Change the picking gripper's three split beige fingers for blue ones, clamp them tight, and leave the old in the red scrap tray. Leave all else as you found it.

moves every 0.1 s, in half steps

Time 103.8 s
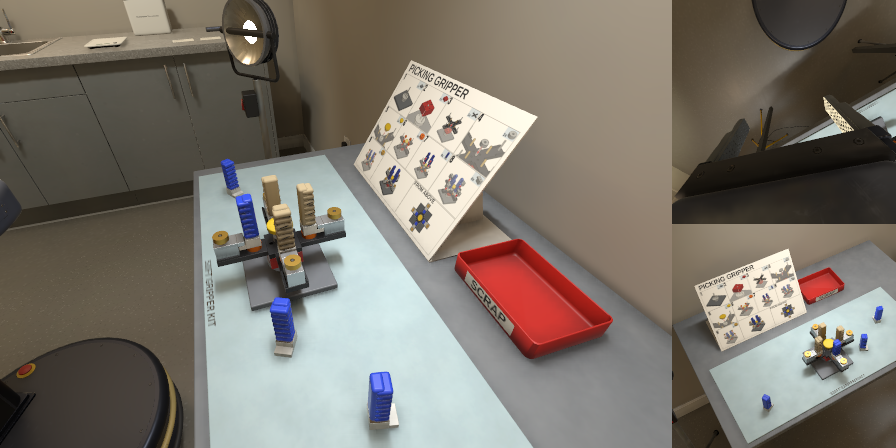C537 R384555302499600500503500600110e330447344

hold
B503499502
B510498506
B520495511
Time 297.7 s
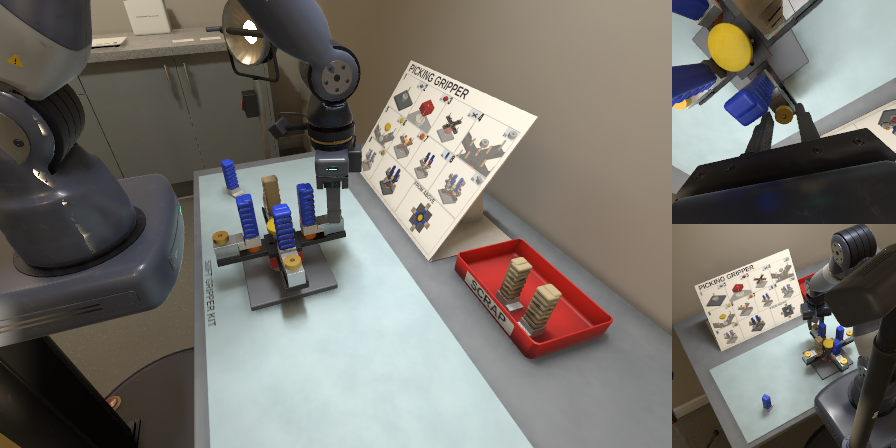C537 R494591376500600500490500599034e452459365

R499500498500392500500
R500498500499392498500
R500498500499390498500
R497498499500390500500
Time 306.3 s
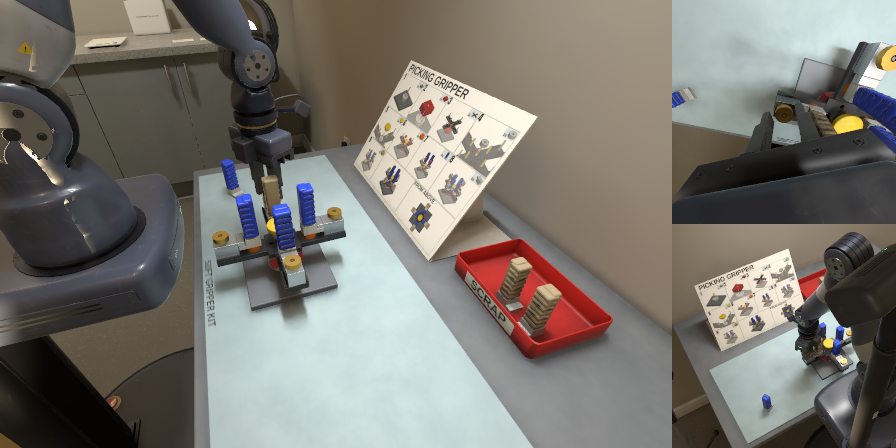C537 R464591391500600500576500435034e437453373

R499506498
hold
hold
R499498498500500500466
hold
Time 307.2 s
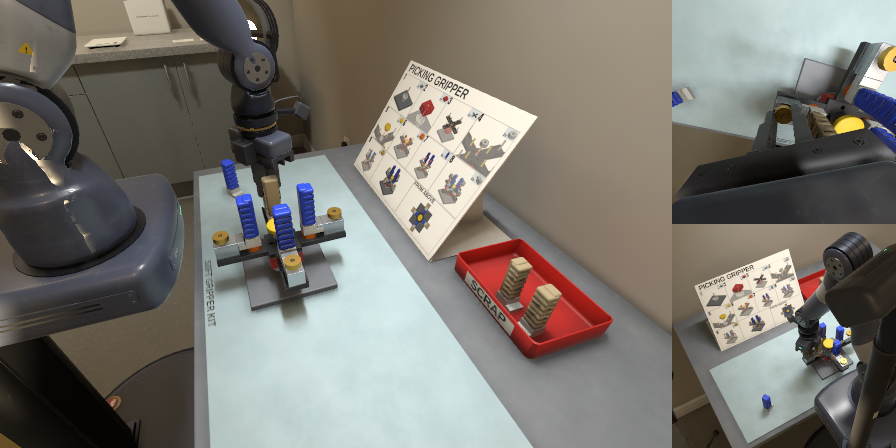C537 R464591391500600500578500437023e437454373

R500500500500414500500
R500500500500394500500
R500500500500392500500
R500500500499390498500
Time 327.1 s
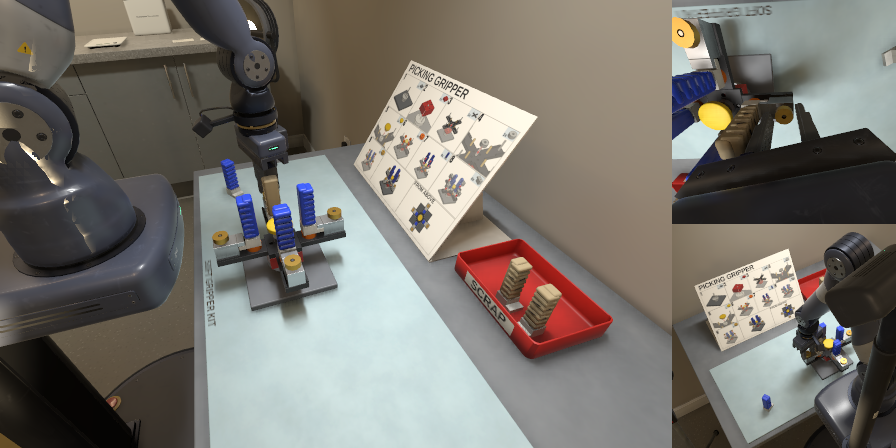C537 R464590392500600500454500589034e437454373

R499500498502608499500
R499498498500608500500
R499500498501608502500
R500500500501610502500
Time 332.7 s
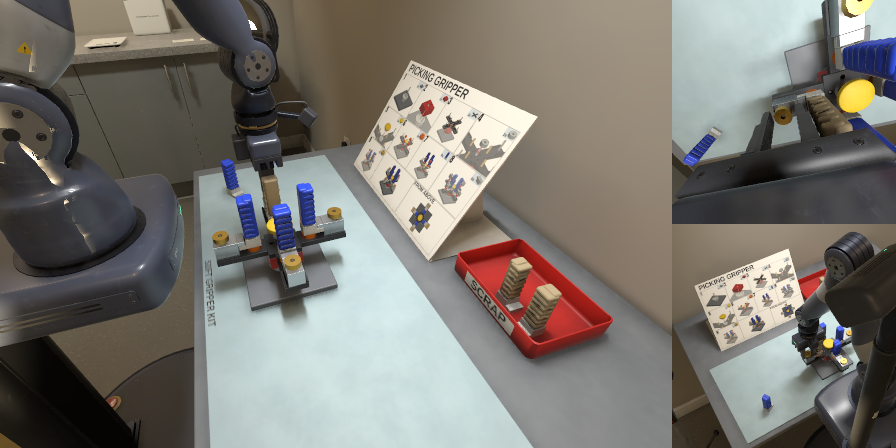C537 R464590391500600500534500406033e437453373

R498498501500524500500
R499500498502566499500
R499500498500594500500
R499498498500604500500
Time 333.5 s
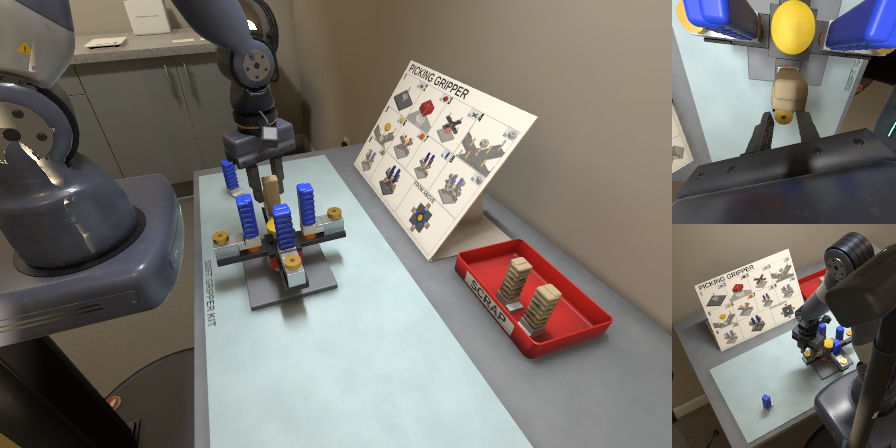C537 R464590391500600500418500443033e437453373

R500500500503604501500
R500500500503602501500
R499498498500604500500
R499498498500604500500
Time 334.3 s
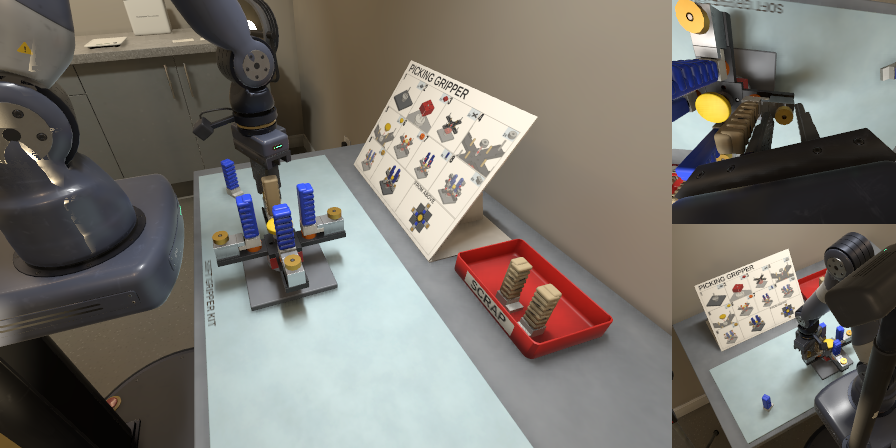C537 R464590391500600500442500582033e437453373

R500498500503604501500
R499500498502602499500
R499500498500604500500
R500500500501604502500
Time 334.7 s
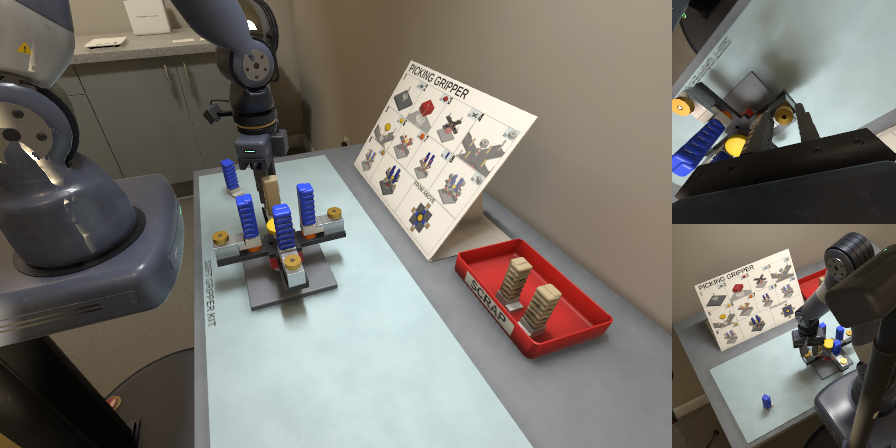C537 R464590392500600500517500599033e437453373

R499500498501604502500
R499498498500604500500
R499498498500602500500
R500500500502602499500
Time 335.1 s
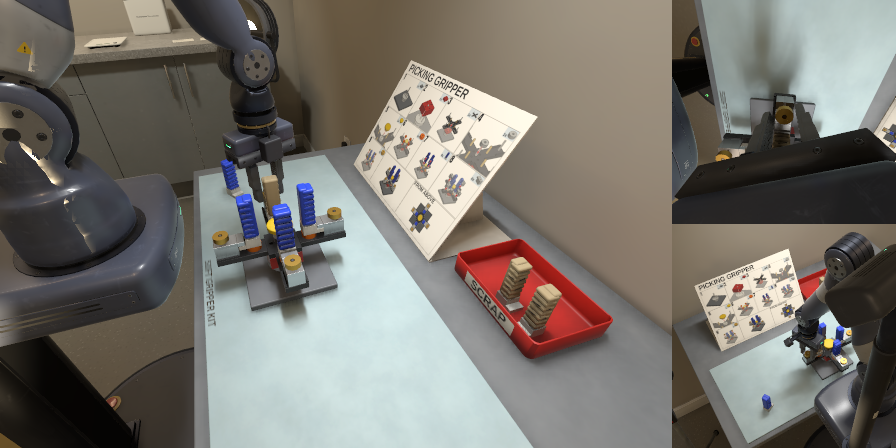C537 R464590392500600500582500558033e437453373

R500500500502582499500
R499500498500540500500
hold
hold
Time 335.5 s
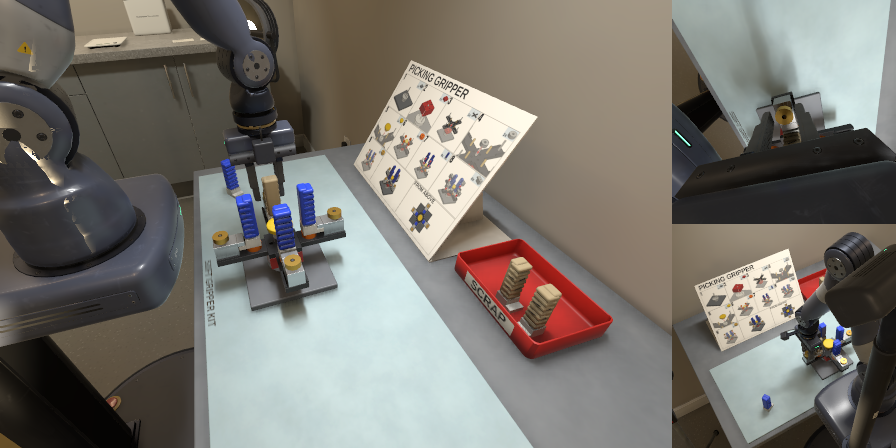C537 R464590392500600500594500533033e437453373

R500498500500500500467
hold
hold
hold
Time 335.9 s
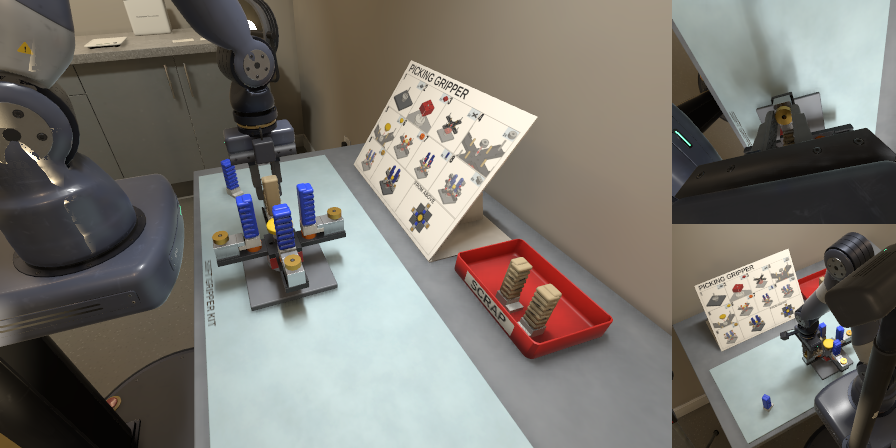C537 R464590392500600500594500533022e437453373

hold
hold
R499500498500476500500
R499500498500434500500
R499500498500406500500
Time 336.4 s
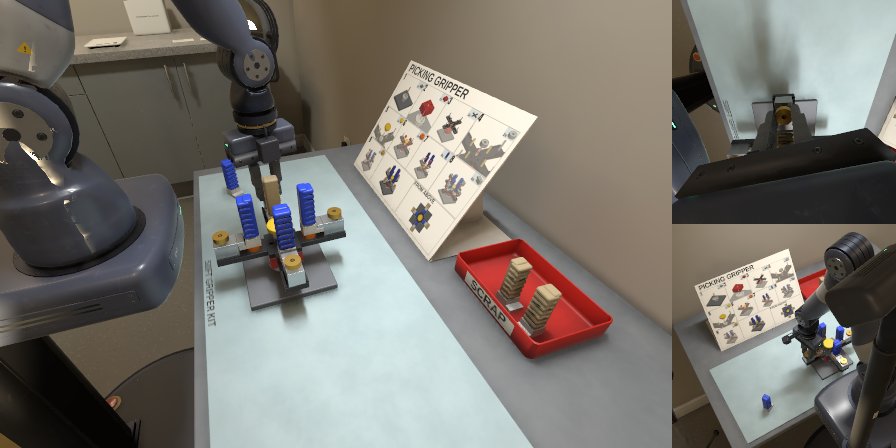C537 R464590392500600500585500553022e437453373

R499500498500396500500
R499500498500396500500
R499500498500396500500
R499500498499398498500
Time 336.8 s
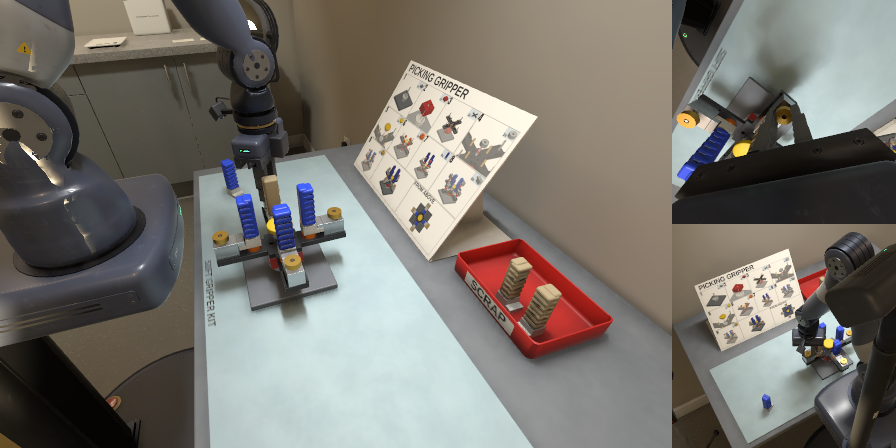C537 R464590392500600500513500599022e437453373

R499500498499396498500
R500500500500396500500
R500500500500396500500
R500500500499398498500
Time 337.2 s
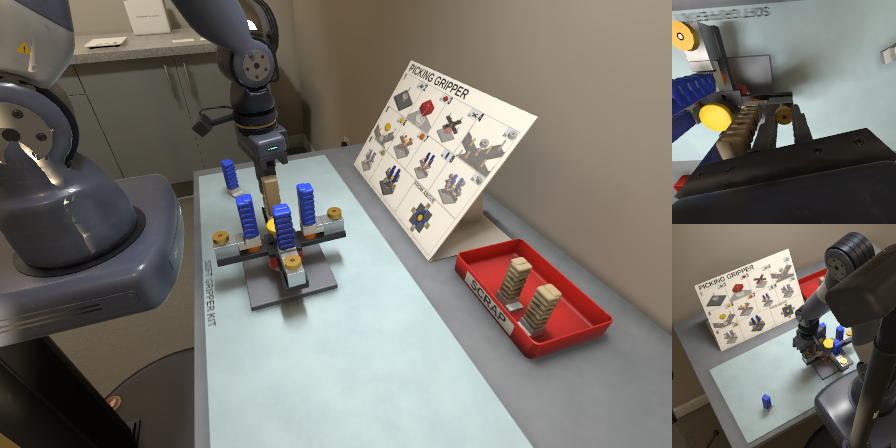C537 R464590391500600500439500580022e437453373

R500500500499396498500
R500500500499396498500
R499500498500398500500
R499500498500398500500
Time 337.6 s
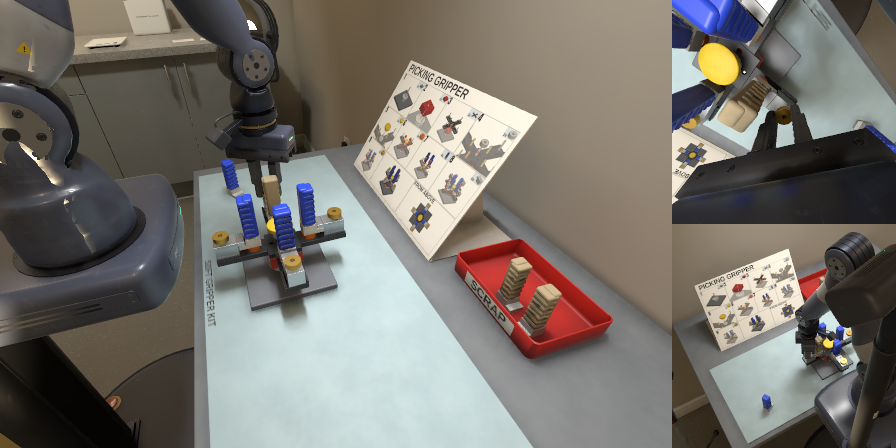C537 R464590391500600500403500524022e437453373

R500500500500396500500
R500500500499420498500
R500500500500462500500
R497500499500490500500
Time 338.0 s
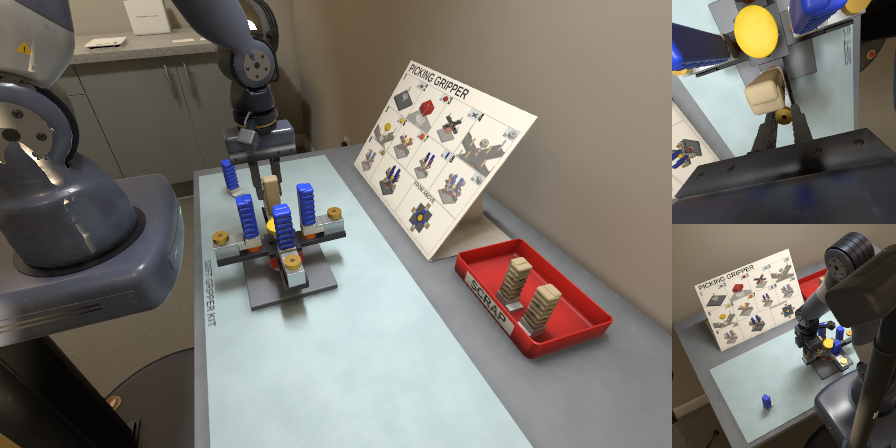C537 R464590391500600500405500468022e437453373

hold
hold
R500500500500502500512
hold
hold
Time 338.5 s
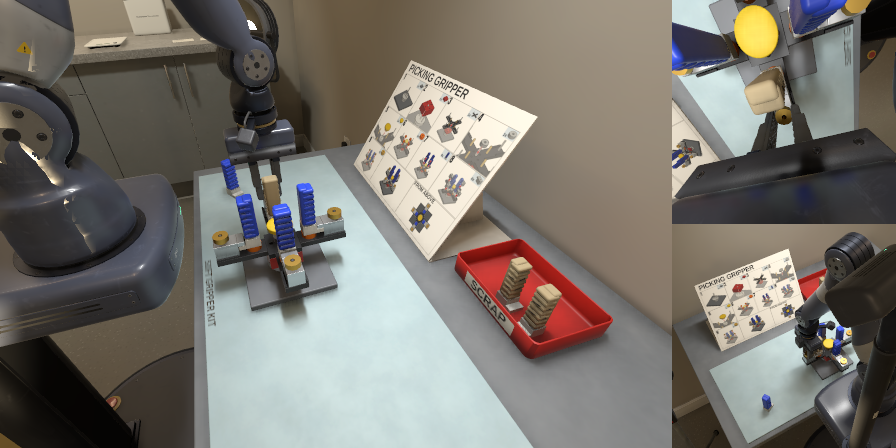C537 R464590391500600500405500468022e436453373

hold
hold
hold
hold
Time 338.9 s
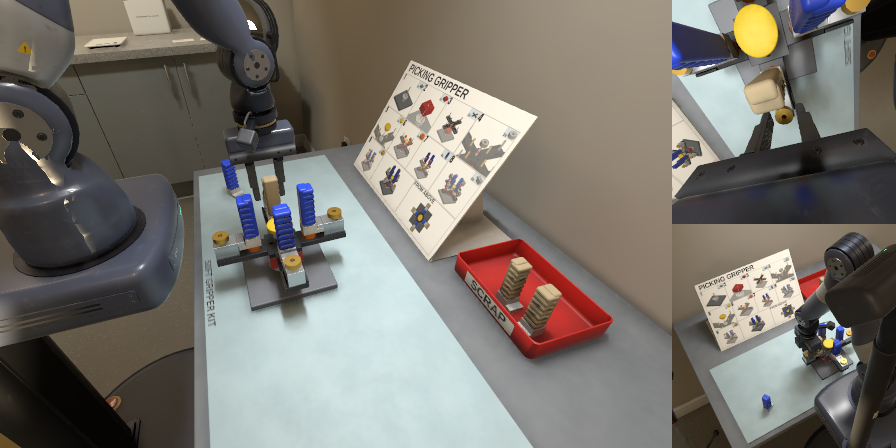C537 R464590392500600500405500468034e437453373

hold
R499504498
R499512498
R499518498
R501518497
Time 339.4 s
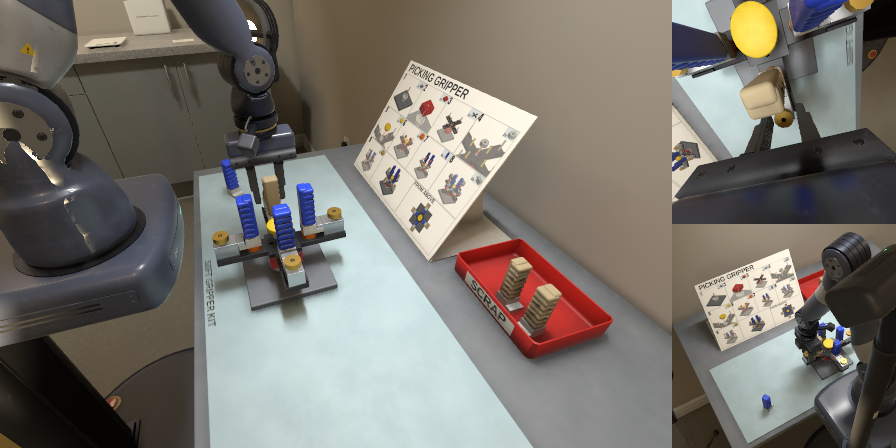C537 R464592392500600500405500468034e439455375

R501514497
R499506498
hold
R499500498
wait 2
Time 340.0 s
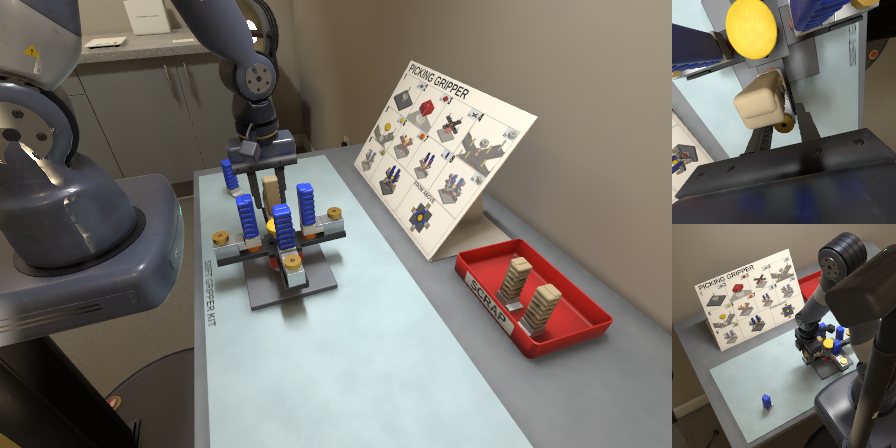C537 R464594391500600500405500468034e441456376

R499498498500500500466
hold
hold
hold
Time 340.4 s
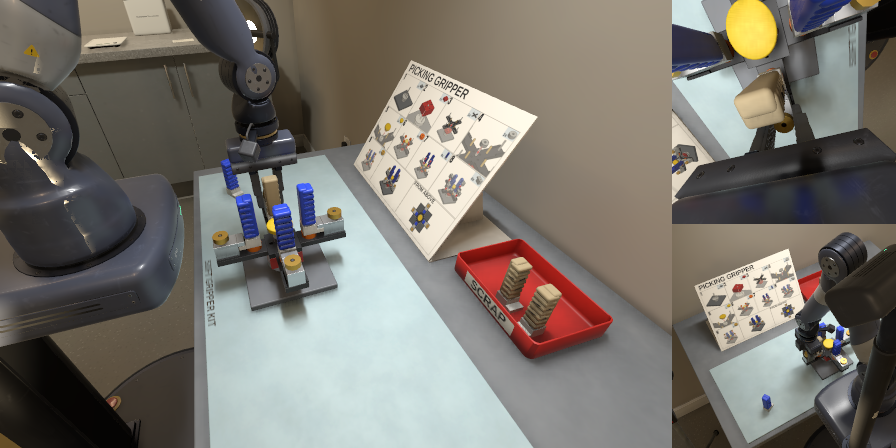C537 R464594391500600500405500468026e441456376

hold
R500496500
R500494500
R499492498
R499494498
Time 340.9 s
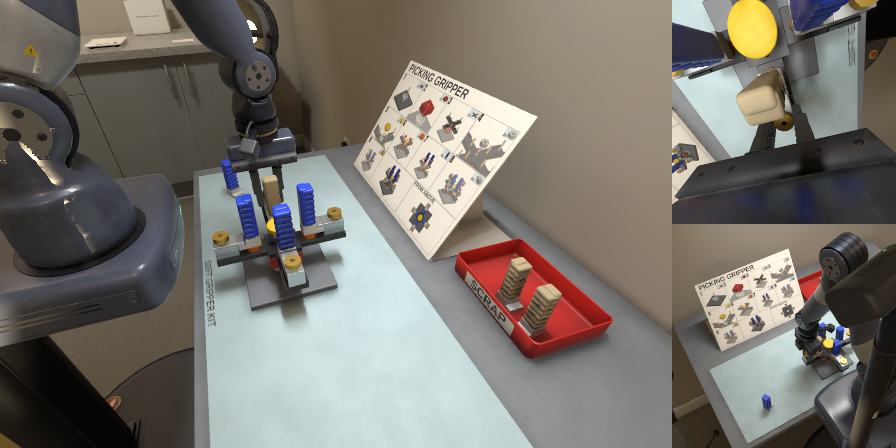C537 R464593391500600500405500468026e440455375

R499496498
hold
hold
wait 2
R500482500
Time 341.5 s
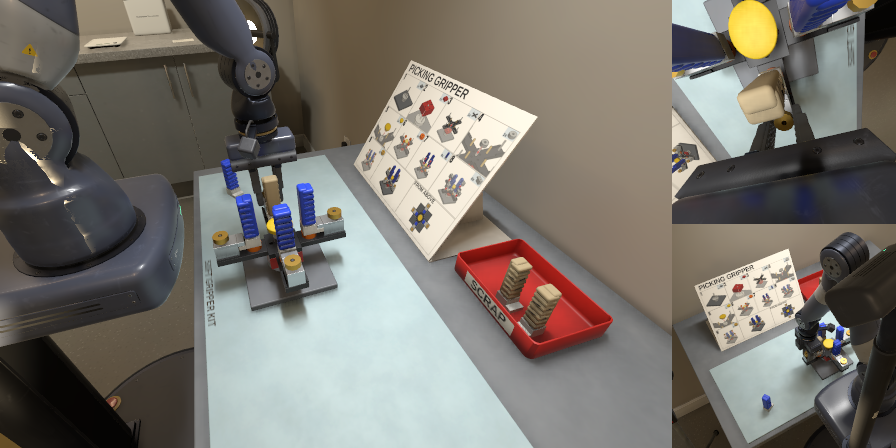C537 R464593391500600500405500468026e439455375

R500468500500506500500
R500476500500532500500
R499490498501560502500
R499496498503582501500
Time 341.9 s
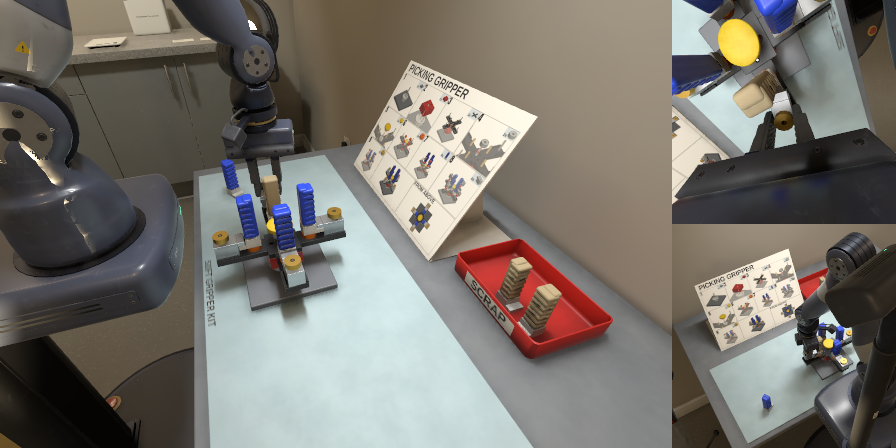C537 R464588392500600500400500499026e435453372

R500498500502598499500
R499504498500604500500
R499508498501602502500
R501512497501588502500
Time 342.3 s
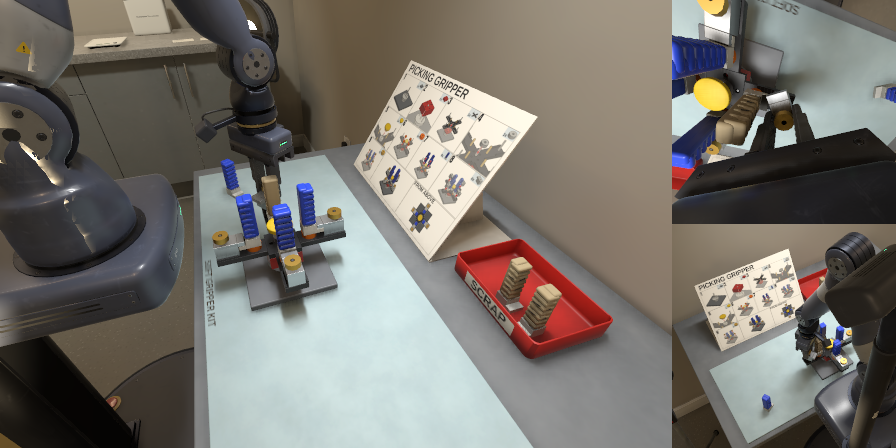C537 R464589392500600500421500562026e436453373

R501512497500566500500
R499516498500538500500
R499516498
R499510498
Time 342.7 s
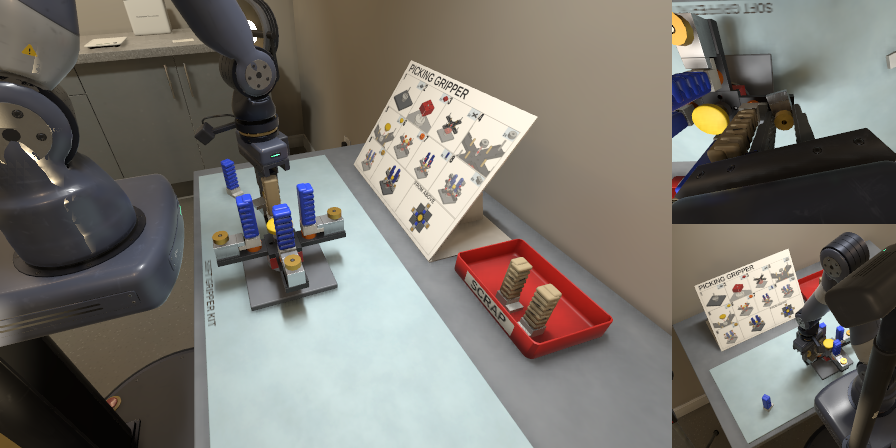C537 R464593391500600500444500583026e440455375

hold
hold
R499500498502500499510
R499500498502500499508
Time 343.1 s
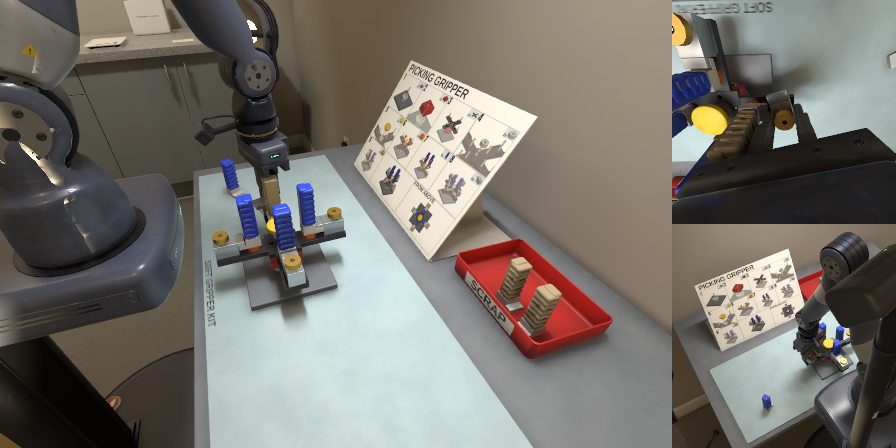C537 R464593391500600500444500583033e440455375

R500500500500500500500
hold
R499490498500496500500
R499472498500490500500
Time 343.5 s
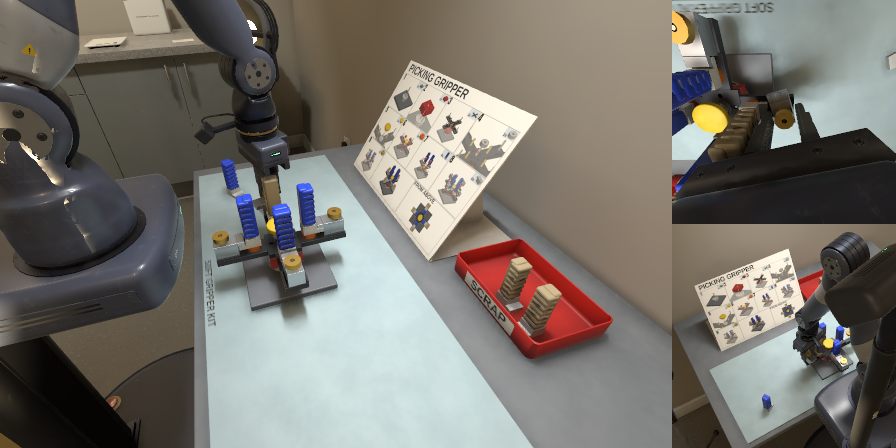C537 R464592391500600500442500582034e439455375

R500468500500468500500
R500478500500434500500
R499486498500410500500
R499488498500402500500
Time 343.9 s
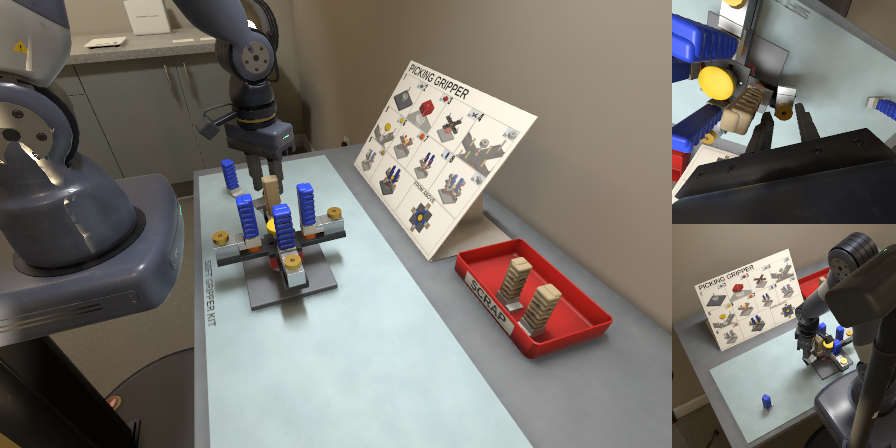C537 R464587391500600500409500542034e434452371

R500488496500400500500
R503486492500400500500
R507484480499414498505
R512484462499442498500
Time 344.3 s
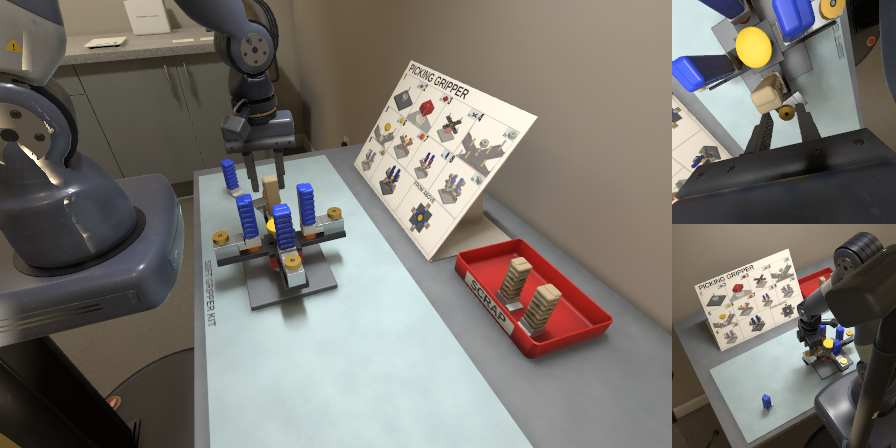C537 R465584389500600500403500477039e432451369

R515488453500466500500
R515496453
R511500465
hold
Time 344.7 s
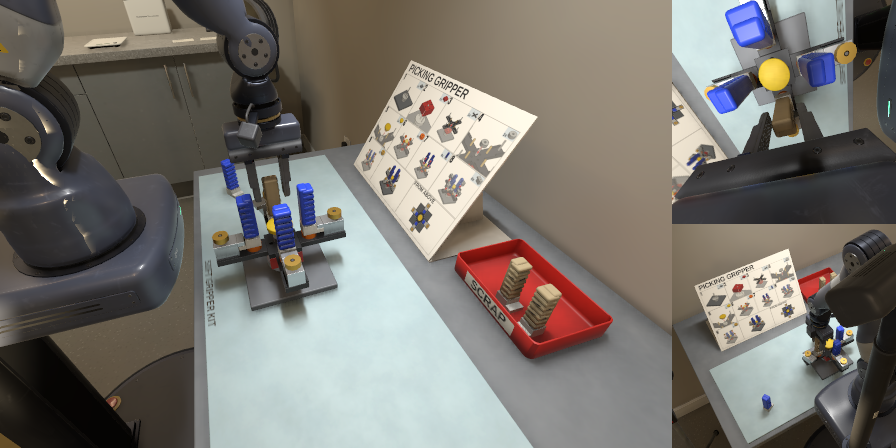C537 R468583380500600501405500468039e432450364

hold
hold
R499500498500500500462
hold
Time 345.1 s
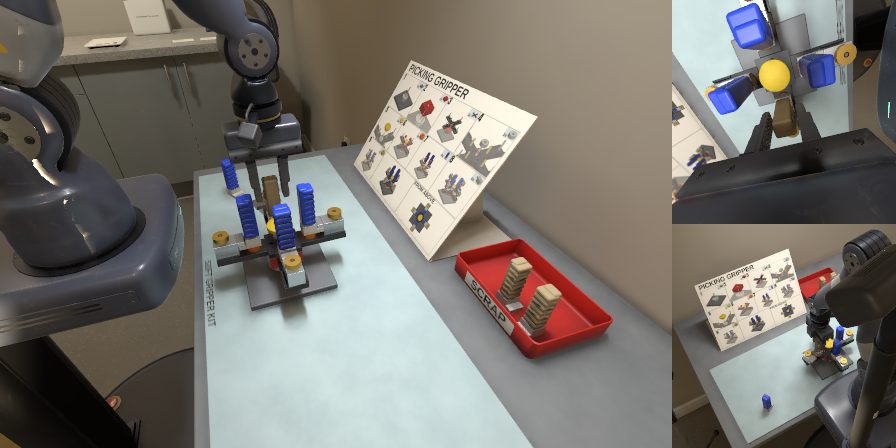C537 R468583380500600500405500468031e432450363

hold
hold
hold
hold
R500492500
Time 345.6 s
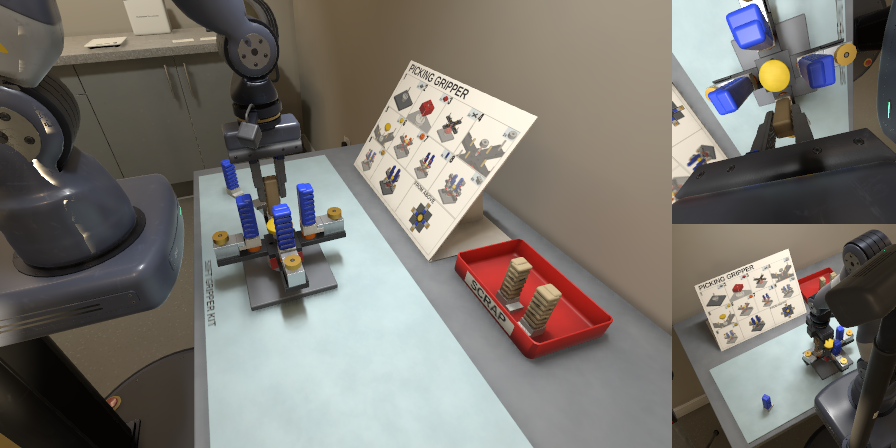C537 R468583380500600500405500468024e432450363

R500482500
R500472500
R499464498
R499458498
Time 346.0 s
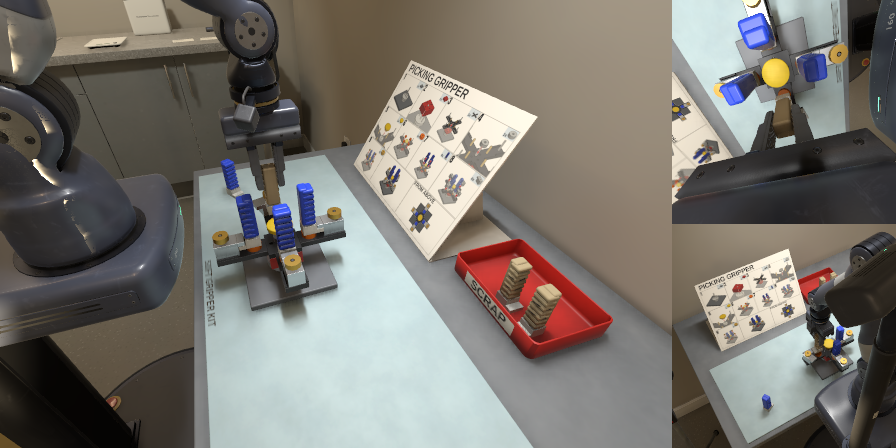C537 R468578380500600500405500468024e426448361

R499456498
R500464500
R500482500
hold
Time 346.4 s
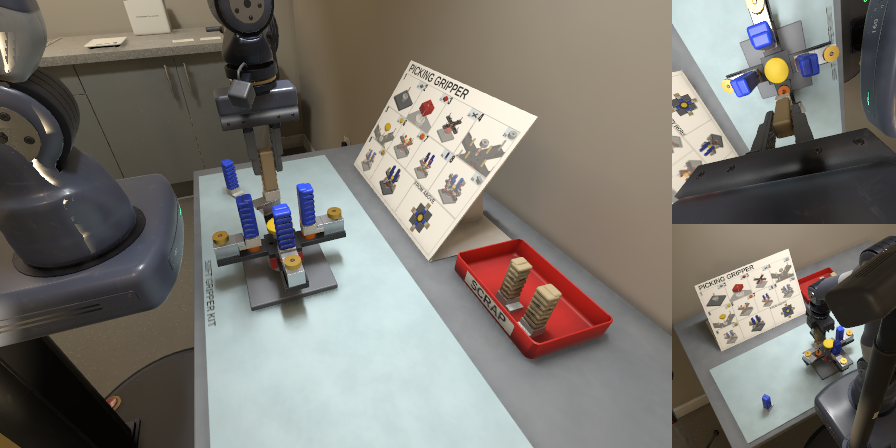C537 R468571380500600500405500468024e420446358

hold
R507472497
R517444495
R544436490
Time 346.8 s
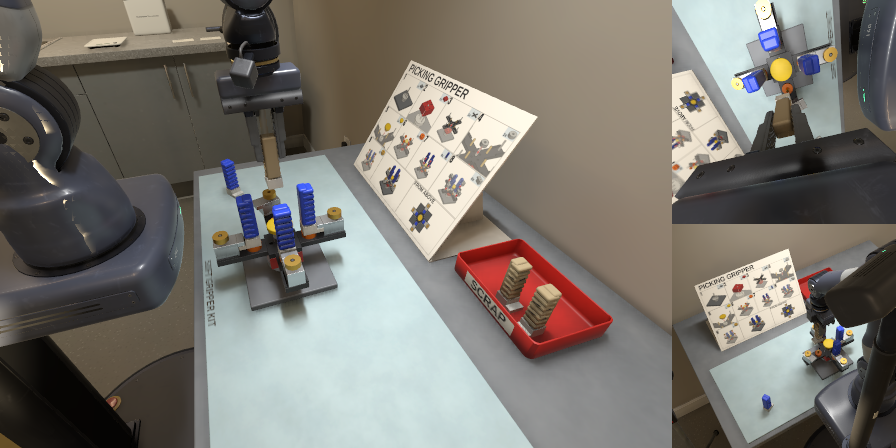C537 R471563380500600500405500468024e416445356

R572448485500502500500
R601468482
R617492479
R625510478
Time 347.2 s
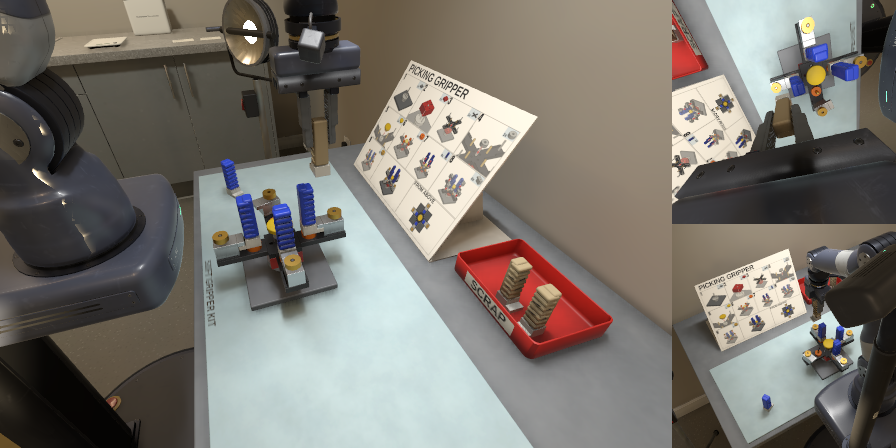C537 R493558376499600501405499469024e426447357

R623520477499502498500
R621528478
R621534478499502498500
R621536478
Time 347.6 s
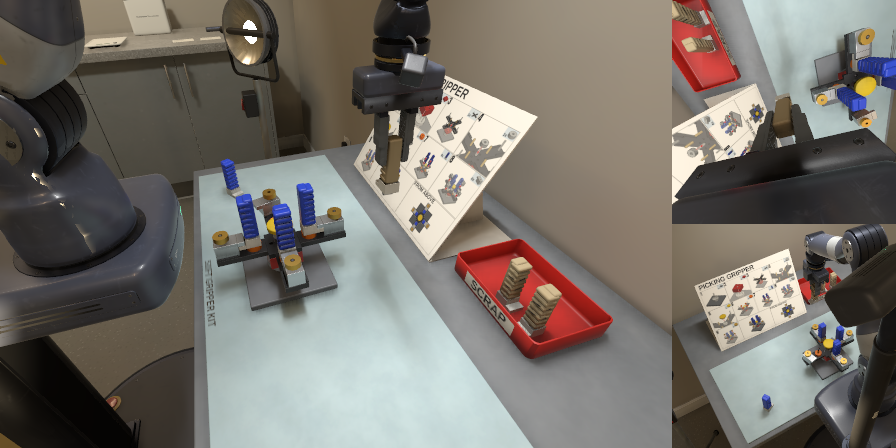C537 R520564371499600500405499470024e448456359

R619536479
R619536479499502498500
R619536479
R613534481
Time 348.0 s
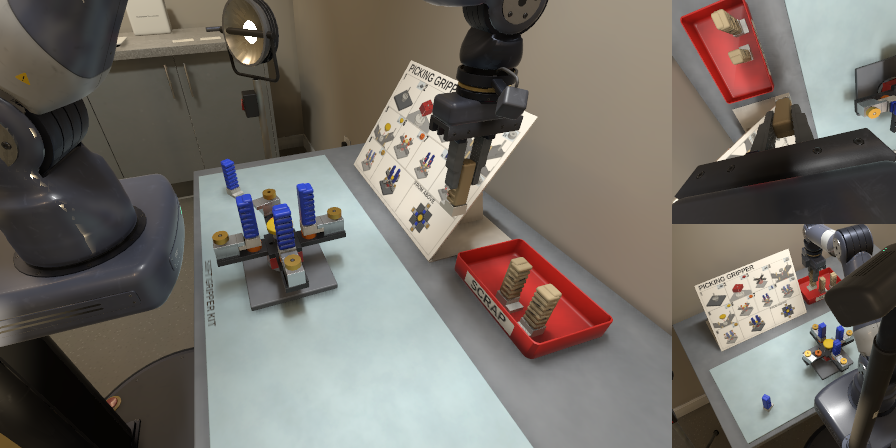C537 R545572366499600500404499471024e469471359

R607534481
R581530486501502497500
R550524490
R521512498
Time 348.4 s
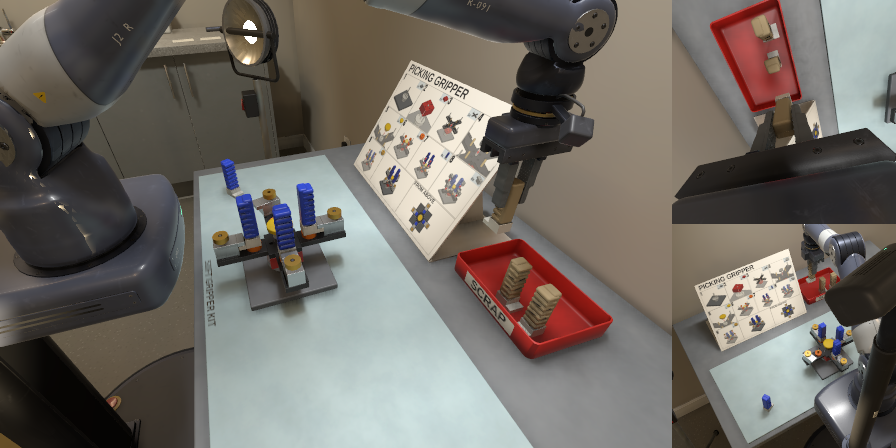C537 R560578363500600500404500472024e482487357

R504504500
hold
hold
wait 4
R498528501
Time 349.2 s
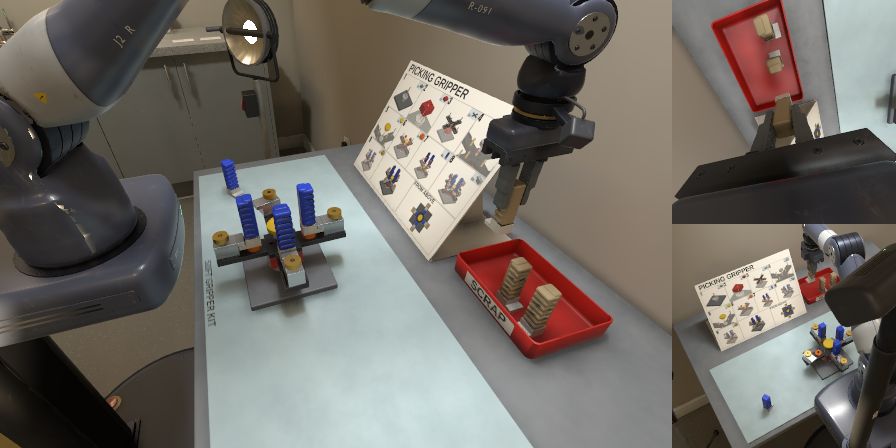C537 R561579363500600500404500472024e482488357

R498562501
R497592499
R497600499
R497580499
